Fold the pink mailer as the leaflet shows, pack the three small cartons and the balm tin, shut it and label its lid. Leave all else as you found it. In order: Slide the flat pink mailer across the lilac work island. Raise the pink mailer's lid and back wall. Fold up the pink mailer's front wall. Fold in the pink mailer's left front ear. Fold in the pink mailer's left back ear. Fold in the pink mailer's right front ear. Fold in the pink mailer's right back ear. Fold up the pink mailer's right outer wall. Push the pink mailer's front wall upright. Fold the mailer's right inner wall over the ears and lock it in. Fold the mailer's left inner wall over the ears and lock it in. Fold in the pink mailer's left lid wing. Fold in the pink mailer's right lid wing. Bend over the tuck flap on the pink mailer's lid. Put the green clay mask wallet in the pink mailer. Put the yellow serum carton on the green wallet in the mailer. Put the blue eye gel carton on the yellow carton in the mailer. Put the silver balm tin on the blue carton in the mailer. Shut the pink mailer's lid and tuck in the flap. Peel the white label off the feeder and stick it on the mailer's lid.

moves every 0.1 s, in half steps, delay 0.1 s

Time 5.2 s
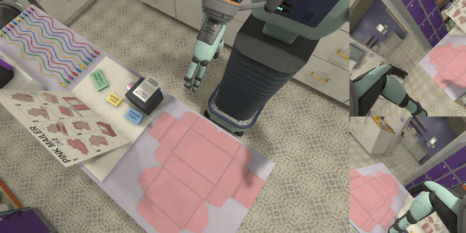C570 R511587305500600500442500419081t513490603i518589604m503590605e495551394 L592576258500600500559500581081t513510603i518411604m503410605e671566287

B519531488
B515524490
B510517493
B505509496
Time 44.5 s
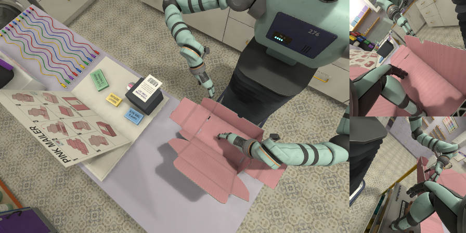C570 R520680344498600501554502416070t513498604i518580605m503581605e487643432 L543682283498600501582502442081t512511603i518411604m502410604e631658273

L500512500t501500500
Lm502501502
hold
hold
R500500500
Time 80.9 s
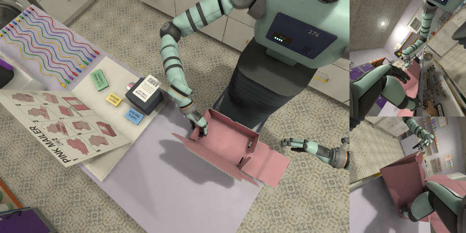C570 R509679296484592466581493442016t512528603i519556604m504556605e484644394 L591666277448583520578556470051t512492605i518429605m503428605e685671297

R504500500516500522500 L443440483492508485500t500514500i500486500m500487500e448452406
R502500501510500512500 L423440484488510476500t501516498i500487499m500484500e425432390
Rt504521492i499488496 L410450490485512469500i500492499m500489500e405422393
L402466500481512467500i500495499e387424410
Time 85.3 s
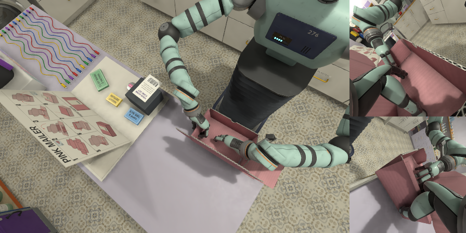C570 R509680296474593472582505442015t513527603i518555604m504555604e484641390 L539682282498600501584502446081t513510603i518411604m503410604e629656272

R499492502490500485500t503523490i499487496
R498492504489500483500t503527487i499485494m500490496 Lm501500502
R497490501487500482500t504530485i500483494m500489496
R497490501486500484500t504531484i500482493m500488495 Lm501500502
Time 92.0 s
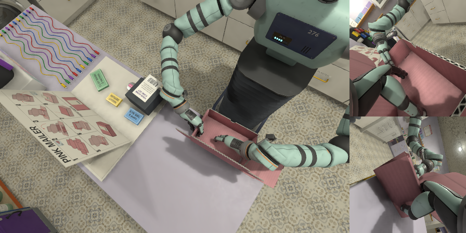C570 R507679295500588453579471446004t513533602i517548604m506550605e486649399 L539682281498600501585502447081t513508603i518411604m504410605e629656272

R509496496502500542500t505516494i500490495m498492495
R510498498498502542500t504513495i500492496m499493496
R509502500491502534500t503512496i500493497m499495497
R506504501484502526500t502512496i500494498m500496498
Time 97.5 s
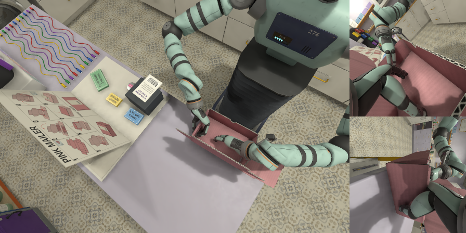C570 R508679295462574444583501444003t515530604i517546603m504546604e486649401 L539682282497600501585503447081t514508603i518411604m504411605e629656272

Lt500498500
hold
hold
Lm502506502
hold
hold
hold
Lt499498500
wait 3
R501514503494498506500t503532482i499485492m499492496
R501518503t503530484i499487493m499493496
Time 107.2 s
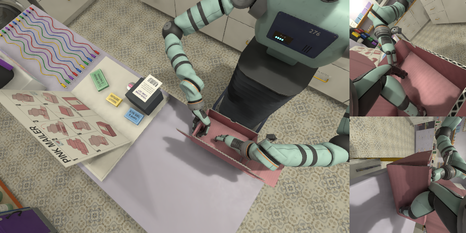C570 R508680295461575447583504445006t512528604i518547604m503547604e486649399 L540682282497600501585503447081t514507602i518411604m503410605e629656272

hold
hold
hold
Lm502504501
hold
Lt499499500
Lm502504502
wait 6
Lm502505502
Lt498499501
hold
hold
hold
Rt501506498i500499500m500499500
Rt500501500i500499500m500499500
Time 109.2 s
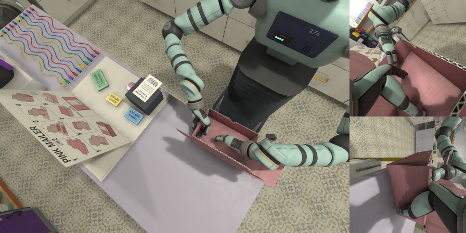C570 R508680295461575447583504445007t512528604i518547604m503547604e486649399 L540682282497600501585503447081t514507603i518411604m503410605e629656272

Rt500499500i500501500m500501500
Rt500499500i500502500m500502500
Rt500499500i500503500m500503500 Lm503505501
Rt501499500i500503500m500503500
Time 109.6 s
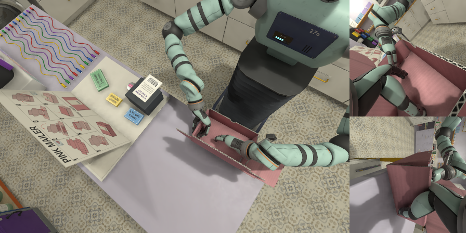C570 R509680295461575446584504445012t512525605i518550604m503549604e486649399 L540682282498600501585502447081t514507603i518411604m503410605e629656272

Rt501499500i500503500m500503500
Rt501499499
hold
hold
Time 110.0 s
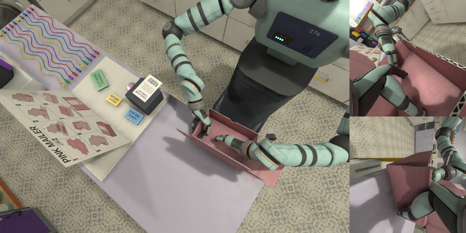C570 R509680295461575446584504445016t512524604i518553604m503552604e486649399 L540682282498600500585502447081t514507603i518411604m503410605e629656272

R493524501491498504500
R492524502488500501500
R492524502488500501500i500499500
R492526502489498503500
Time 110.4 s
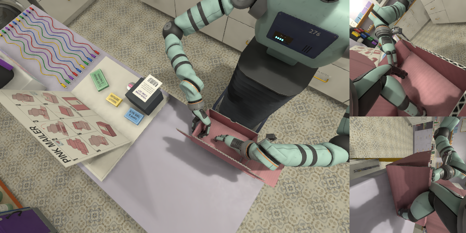C570 R509680295463575445583501445017t512523604i518553604m503552604e486650400 L540682282498600500585502447081t514507603i518411604m503410605e629656272

hold
Ri500498499
Rt499501501
hold
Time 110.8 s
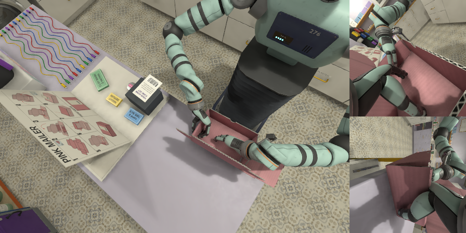C570 R509680295463575445583501445017t512523604i518552604m503552604e486650400 L540682282498600500585502447081t514507603i518411604m503410605e628656272

Lt497499499m503506502
Rt500501500
Ri500498500
Lt498499500
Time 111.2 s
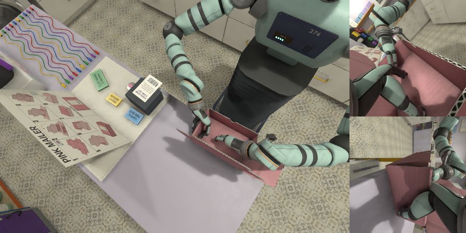C570 R509680295463575445583501445016t512523605i518552604m503552604e486650400 L540682282497600501585502447081t513507602i518411604m503409605e629656272

hold
Lm502507502
Rt500502499
R489524503
R489518503489498503500 Lm503508502
R492510502t501502500i500502501m500500501
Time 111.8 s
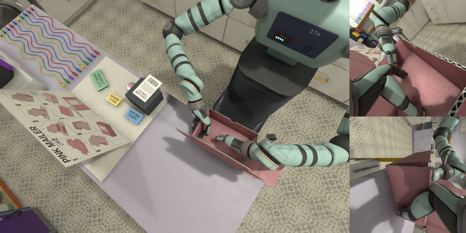C570 R509680295463575445583501445016t512524604i518552604m503552604e486650400 L540682282497600501585503447081t513507602i518411604m503409605e629656272

R492508502490498502500t501501500i500503501m500497501
R494508503490498502500 Lm502508502
Rt500503500i500498500m500501500
R494510503t500511497i500494498m500498498
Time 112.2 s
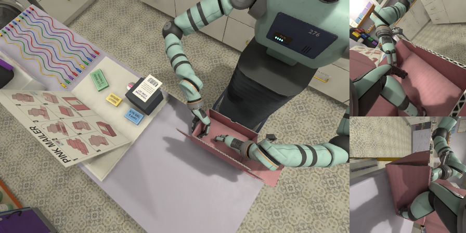C570 R508679295463573443583499445016t513524605i518554605m503552606e486650401 L539682282497600501585503447081t513507602i518411604m504410605e629656272

Rt501517494i500489496m500496497
Rt501519493i499489496m500494497
R495514504499498506500t501518493
R496518503502496510500i499494498m500497499
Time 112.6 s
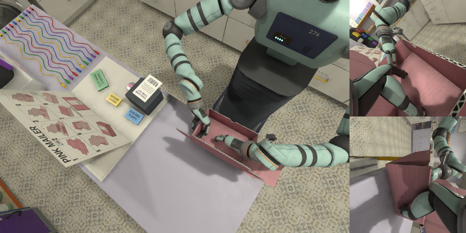C570 R508679295462573443583500444009t513527604i517549604m503549603e486650401 L540682282497600501585503447081t513507602i518411604m504410605e629656272

R496520503503496511500
R497522501502498513500i500492498
R499524502502498513500i500492497
R497524501504498514500
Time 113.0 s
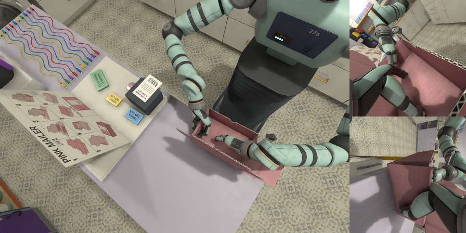C570 R508680295457573447583509445009t513528604i517550604m503549603e486649398 L540682282497600501585503447081t513507602i518411604m504410605e629656272

R497524501504498514500 Lm502507502
R497522501502498513500
hold
R497522501
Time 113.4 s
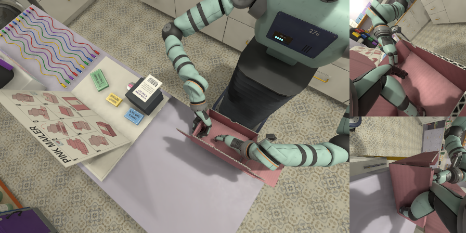C570 R508680295453572449583516447009t512528604i517550604m503549603e486648396 L539682282497600501585503447081t513507602i518411604m504411605e629656272

hold
R497522501499502506500 Lt499499500
hold
Lt500499500
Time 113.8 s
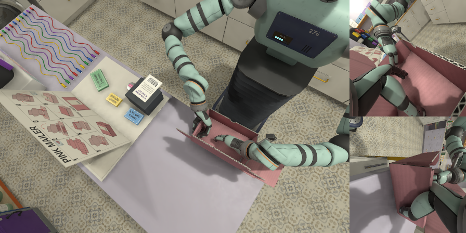C570 R508680295453572449583516447009t512528604i517550604m503549603e486648396 L539682282497600501585503447081t512507602i518411604m503411605e629656272

hold
Lm501506501
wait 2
Lm502505502
hold
Lt501499501
hold
R497522501498502504500t503520493i500490497m501497499
R497516501491502495500t504530485i500482492m501493497 Lt501499500
R495508502485502485500t505534481i500480490m501491496 Lm502504502
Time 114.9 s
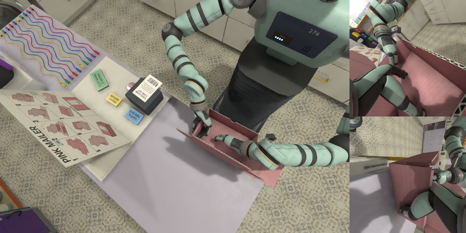C570 R508680295455573448583512446007t512528604i517548603m504547603e486648397 L539682282497600501585503447081t513507602i518411604m504411605e629656272

R494504503483500482500t505535480i500480490m500491496
R494502503480498482500i500484492
R494502503484498487500t505535480m500494497
Lm500505501
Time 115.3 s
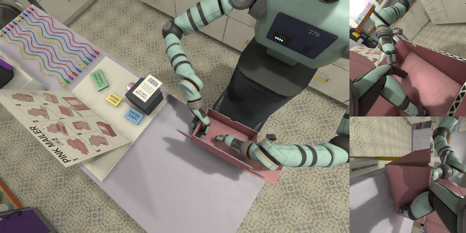C570 R508679295463574443582497443004t512529604i516544603m503546603e486650402 L540682282497600501585503447081t515507602i518411604m505410606e629656272

hold
R498504504 Lt497500500m499506501
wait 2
Lm499506502
R498504504493494501500 Lt497499500
R498508504497494505500 Lm499507502
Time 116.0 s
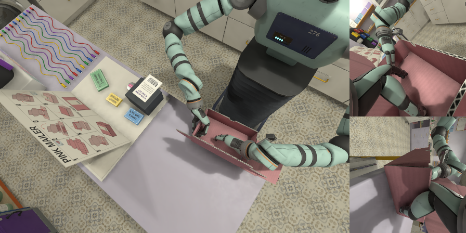C570 R508679295463573443582497443004t512529604i516544603m503546603e486650402 L539682282498600501584502447081t515507602i518411604m504410605e629656272

R499514502501494512500 Lm498507502
R500516500503494515500 Lt496499500
R500518500503494515500
R502520501505496516500
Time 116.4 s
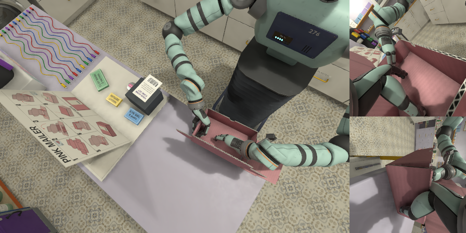C570 R508680295458573446583507444003t512529603i516545603m503546603e486649399 L540682282498600501584502446081t514507602i518411604m504410605e629656272

R502520501507498517500
R501520498505498516500
R503522499503500515500
R503522499503502511500
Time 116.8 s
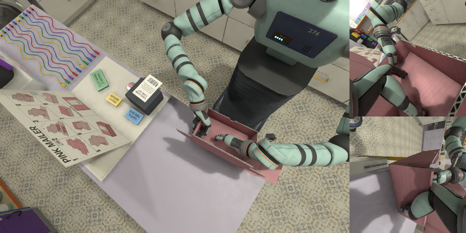C570 R508680295453572449583517448003t512530603i515546603m503546603e485647396 L539682282497600501584503446081t512507602i518411604m504411605e629656272

Lt499499500
Ri501482491
hold
Lt500499500
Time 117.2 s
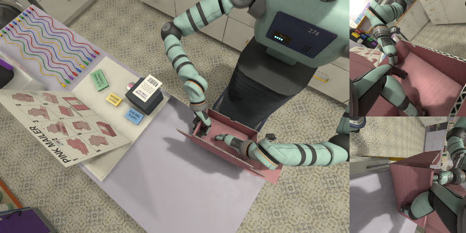C570 R508680295453572449584518448003t512530603i517547603m503546603e485647396 L539682282497600501584503446081t512507602i518411604m504411605e629656272

Lm499504501
hold
Lm499504502
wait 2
Lt501499501
Lm498504502
Rt504528486i499485493m501494498
Rt501511496i499494498m500498499 Lm498503501
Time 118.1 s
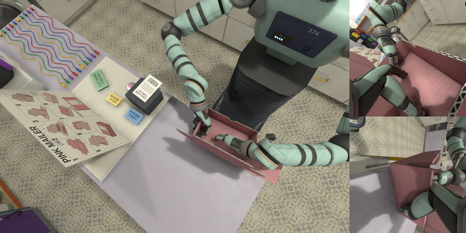C570 R508680295453572448584518448003t512530603i518546603m503546602e485647396 L539682282497600501584503446081t513507602i518411604m504411606e629656272

Rt500499500i501500500m500501500
R502520496t501499500i504501500
Rt501499500i502502500m500502500
Lt502500500
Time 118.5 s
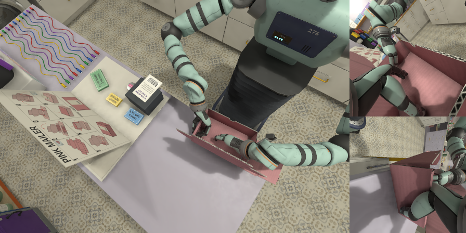C570 R508680296453573450584518449008t511527603i517549604m503548603e485647395 L539682282498600501584502446081t513506603i518411604m503411605e629656272

Lm498502502
R502520496
hold
R502522496t502501500i500502501m500504502
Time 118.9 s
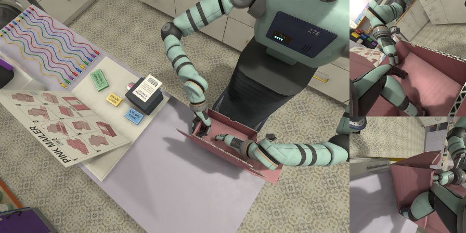C570 R508680296453573450584519449010t511527603i518550604m503549603e485646395 L539682282497600501584503446081t513506603i518411604m503411606e629656272

Rt502505499i500499500m500502501 Lm498502501
Rt502510498i499496499m500500501 Lt502500500
Rt502511497i499494498m501498499 Lm498501501
Ri500496499
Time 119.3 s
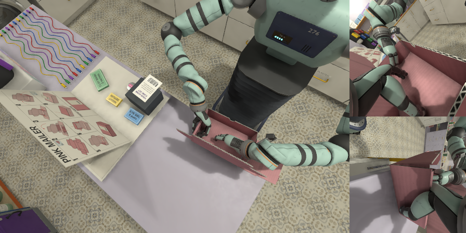C570 R508681296453573451584519449007t513530603i517549604m504550604e485646395 L539682282497600501584503446081t513507602i518411604m503411606e629656272

Rt501506498i500498499
Rt501505499i500499500m500501501
Rt501504499 Lm498501501
Ri500499500
Rt501503500i500500499 Lm498500500
Rt500502500i500501500m500501500 Lt503500500
Rt500501500
Rt501500500i500501501
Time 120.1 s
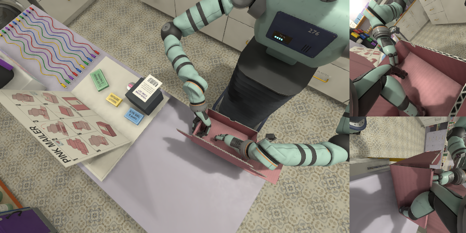C570 R508681296453573451584519449010t512528604i518551604m504551604e485646395 L539682282498600500584502446081t513507602i518411604m503411605e629656272

Ri500501500
Rm500501501
Rt500502500
Rt500498501i500501501m500501501 Lm498500502
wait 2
Lm498500501
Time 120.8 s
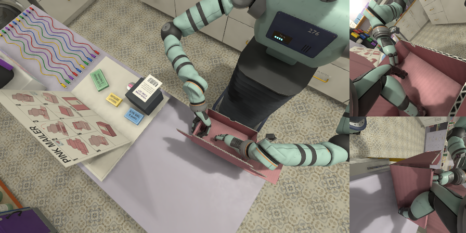C570 R508681296453573450584519449015t512525605i518553605m504552605e485646395 L539682282497600501584502446081t514507602i518411604m503411605e629656272

hold
Rt501502500
hold
Lm498499501
Rt501503500
hold
hold
Rt501503499
hold
Lt501500500
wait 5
Rt501497500i500505500m500505500
Rt501494500i500506500m500506500
Rt501493500
hold
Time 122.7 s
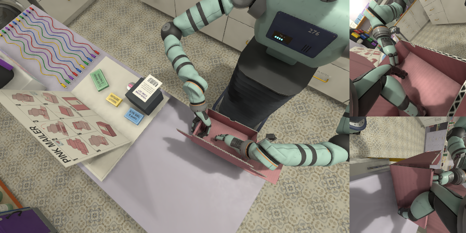C570 R508681296453573450584519449023t513522604i518557605m504557605e485646395 L539682282497600501584503446081t514507602i518411604m503410605e629656272

Rt500497500
Lm498499501
R500520496493504505500 Lt500499500
R499520497488504496500t500501500
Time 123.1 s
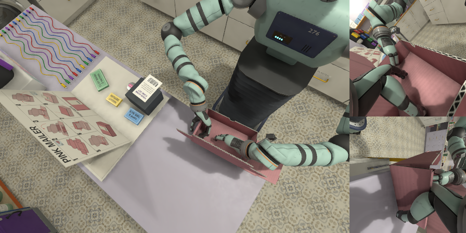C570 R508681296453573450584518449028t513518604i518558605m504558605e485647396 L539682282497600501584503446081t514507602i518411604m503410605e629656272

R499520497486504492500
R496520498489504499500
R496520498t500502501
R503520495 Lt500501500m498500500
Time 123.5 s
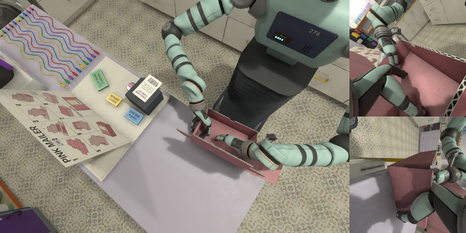C570 R509681295458574448584510447028t513518604i518558605m504558605e485648397 L540682282498600501584502446081t514506602i518411604m503409605e629656272

R506522492t500503500
hold
R503522495
R496522498t500503500
